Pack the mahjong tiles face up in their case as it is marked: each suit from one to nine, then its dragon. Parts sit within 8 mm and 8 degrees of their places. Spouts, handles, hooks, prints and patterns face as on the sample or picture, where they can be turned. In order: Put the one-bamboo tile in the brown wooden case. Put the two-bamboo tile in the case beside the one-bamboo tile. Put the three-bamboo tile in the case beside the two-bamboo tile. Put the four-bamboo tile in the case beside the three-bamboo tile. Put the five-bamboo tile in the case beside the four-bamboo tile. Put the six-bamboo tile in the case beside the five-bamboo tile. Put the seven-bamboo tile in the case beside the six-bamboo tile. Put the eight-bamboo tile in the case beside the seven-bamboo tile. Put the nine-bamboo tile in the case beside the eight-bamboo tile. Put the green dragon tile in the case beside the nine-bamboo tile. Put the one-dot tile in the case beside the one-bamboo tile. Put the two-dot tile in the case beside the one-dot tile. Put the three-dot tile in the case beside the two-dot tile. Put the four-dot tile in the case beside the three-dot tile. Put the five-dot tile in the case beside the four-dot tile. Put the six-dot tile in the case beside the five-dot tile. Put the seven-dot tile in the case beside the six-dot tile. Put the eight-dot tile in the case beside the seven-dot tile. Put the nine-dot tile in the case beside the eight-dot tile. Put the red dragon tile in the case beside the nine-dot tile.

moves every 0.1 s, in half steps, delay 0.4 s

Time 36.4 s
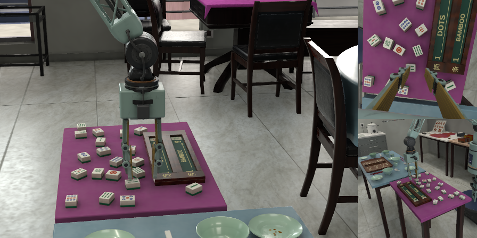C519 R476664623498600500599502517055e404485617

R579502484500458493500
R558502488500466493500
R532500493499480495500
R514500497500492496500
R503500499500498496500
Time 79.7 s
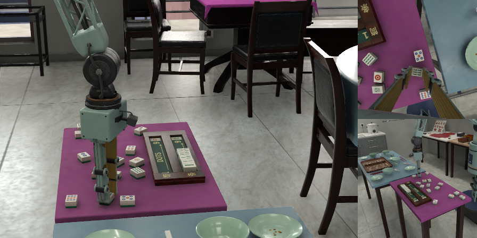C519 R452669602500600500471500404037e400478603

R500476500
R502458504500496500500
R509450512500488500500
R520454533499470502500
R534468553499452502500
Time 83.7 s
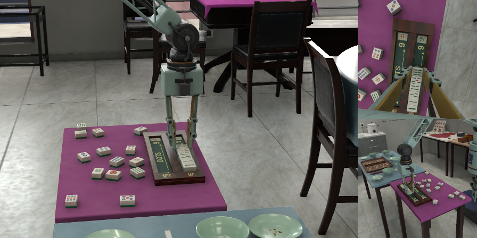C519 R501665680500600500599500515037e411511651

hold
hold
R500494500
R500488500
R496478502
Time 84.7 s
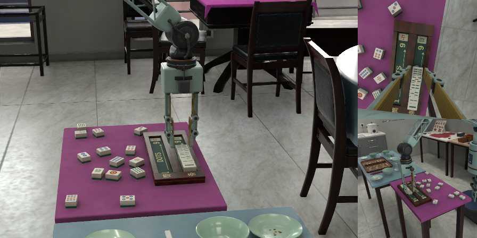C519 R501663680500600500599500514048e410509651

R405498546499498502500
R405498546501496503500
R402500546500496504500
R402500546
R404500548500498504500
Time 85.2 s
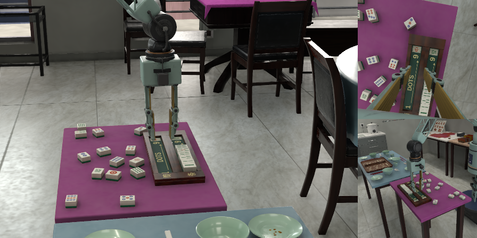C519 R484660688502600500599498516048e402497656

R403498545500496504500
R403500545
R404500548501496503500
R404500548
R403500545500498504500
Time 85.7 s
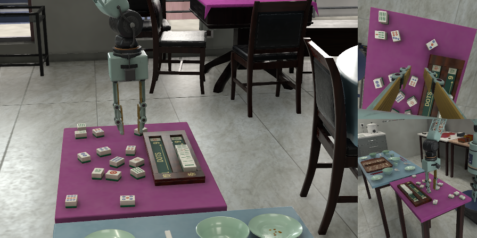C519 R457659701502600500598498519048e390485666

R406502544500498504500
R409504543500496504500
R419508538
R439520529
R464522518502498504500
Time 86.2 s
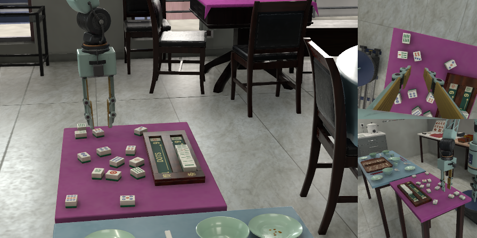C519 R431660713502600500598498522048e378476677

R483516509
R496508502501500503500
hold
hold
hold
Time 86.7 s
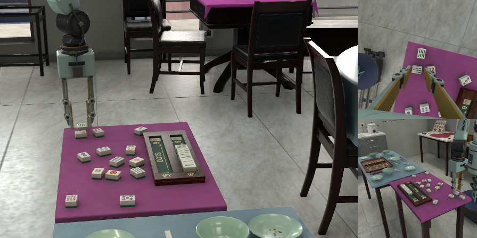C519 R415663721501600500597499524048e370474686

hold
R500512500
R500522500
R500526500
R500520500500500500460
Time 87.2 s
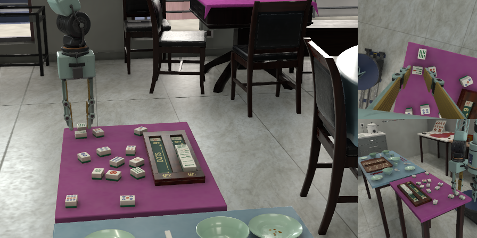C519 R415664721500600500597500524048e370475686

R500512500500500500460
R500506500500500500460
R500500500500500500460
R500500500500500500490
R500500500500500500490
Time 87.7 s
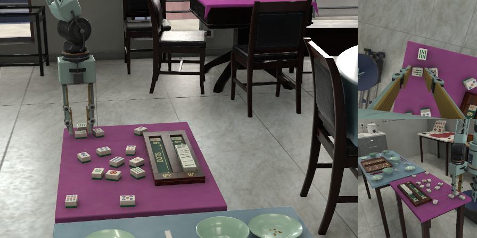C519 R415669721500600500597500524047e372479688

R500500500501500498490
hold
hold
hold
hold
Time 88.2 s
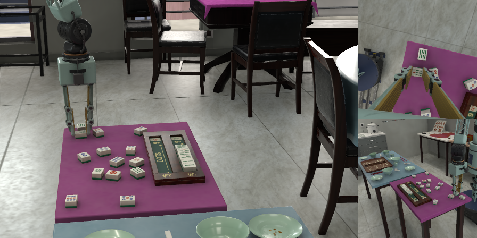C519 R415669721500600500597500524037e373479688

R500488500
R500474500
R504460498
R512454496499500502500
R535456488
R557468478499502502500
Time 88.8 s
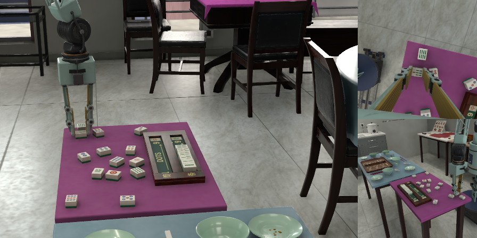C519 R415668721500600500597500524037e372478688

R582486468500504500500
R597496462500504500500
R605502460501504498500
R605502460
R604498459500502496500
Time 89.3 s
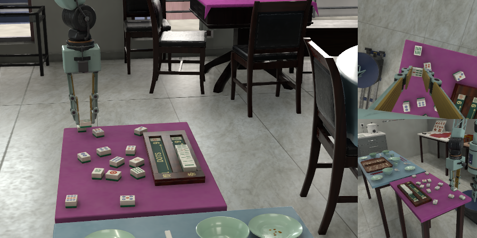C519 R422658718500600500597500523037e372473682

R604500459500504496500
R606502459
R604502459499504495500
R605502460499504495500
R604500459
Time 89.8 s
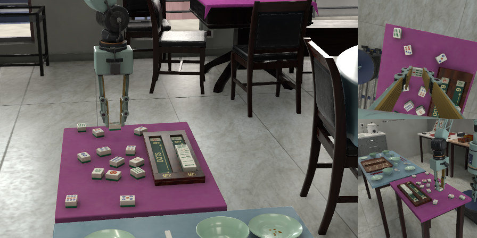C519 R449657708498600500598502520037e385481671

R605500460500502496500
R602502461500504496500
R593504465500504496500
R578504470
R554506479499502495500
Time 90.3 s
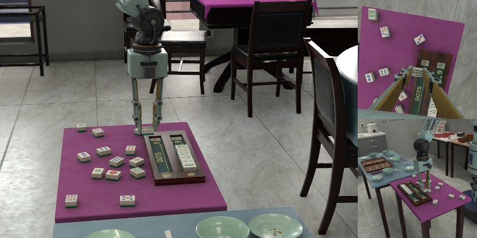C519 R477657697498600500598502517037e398493662

R529510490
R511510497
R502504501
hold
hold
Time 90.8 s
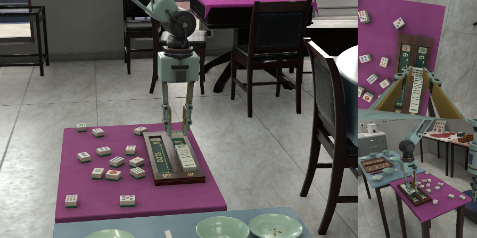C519 R499658688498600500599502515037e408507655

hold
R500508500
R500518500
R502524501
R501524498
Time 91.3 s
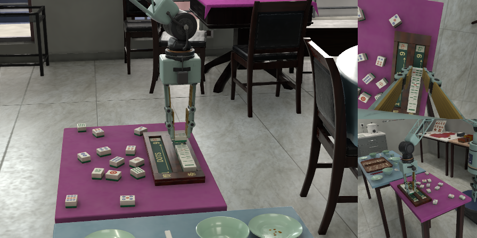C519 R500659688500600499599500514037e408508656

R499520497
R500514496501500498500
R501508498
R501504498
R500502500
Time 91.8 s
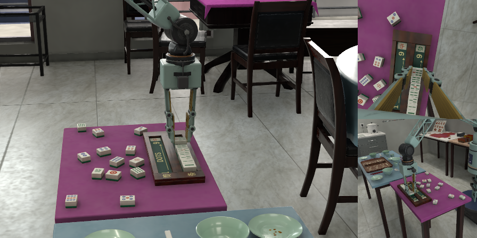C519 R500663688500600499599500514037e409511656

R500500500
hold
hold
R500502500500500500517
hold
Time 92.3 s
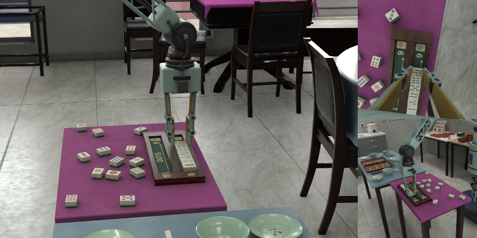C519 R501666687500600500599500514037e410512656

hold
R500500500
hold
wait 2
R500492500
R499484502500502500500
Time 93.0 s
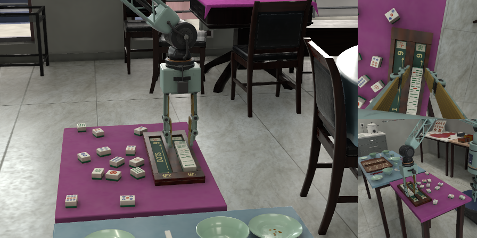C519 R500666687500600500599500514055e410512656

R492474505500506500500
R482474510500512500500
R459478522500524500500
R436488536499536502500
R418494547499542502500
R408500552499544502500
